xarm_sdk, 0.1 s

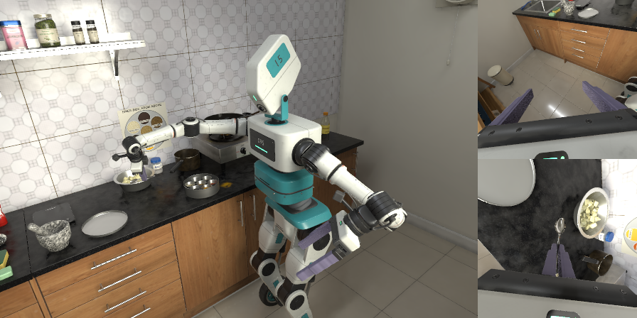R 593 -407 169, -16 -48 -86, -32 -80 51, 6. L 333 528 232, 60 -42 -68, -63 -78 -8, 128. Base. Camera 779 1086 849, -40 -83 -40, -89 46 -6
right.set_servo_cartesian([592.6, -406.8, 169.1, 149.4, -1.2, -20.8])
right.set_gripper_position(40)
left.set_servo_cartesian([332.9, 528.3, 232.0, -173.3, -47.0, -43.8])
left.set_gripper_position(850)
base.move(0.0, 0.0, 0.0)

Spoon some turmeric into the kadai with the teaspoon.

right.set_servo_cartesian([598.8, -402.0, 154.9, 152.7, -5.8, -28.0])
right.set_gripper_position(0)
left.set_servo_cartesian([333.0, 528.4, 231.8, -173.3, -47.0, -43.8])
